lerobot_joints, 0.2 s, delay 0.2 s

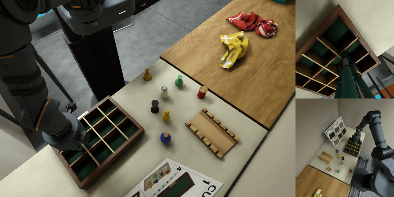R joints 19 23 58 103 -12 24 -51, 465 -306 33, -5 -1 -100, 14 -99 0, 10. Torso joints 814. Base. Camera 780 -206 672, -45 30 -84, 59 80 -3
{"j1.pos": 19.4, "j2.pos": 23.4, "j3.pos": 57.6, "j4.pos": 103.3, "j5.pos": -12.4, "j6.pos": 24.5, "j7.pos": -51.4, "grip.pos": 8, "t1.pos": 814.5, "forward.pos": 0.0, "left.pos": 0.0, "turn_left.pos": 0.0}

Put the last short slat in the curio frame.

{"j1.pos": 19.3, "j2.pos": 23.5, "j3.pos": 57.7, "j4.pos": 103.3, "j5.pos": -12.4, "j6.pos": 24.3, "j7.pos": -51.2, "grip.pos": 39, "t1.pos": 814.3, "forward.pos": -0.1, "left.pos": 0.0, "turn_left.pos": 0.0}
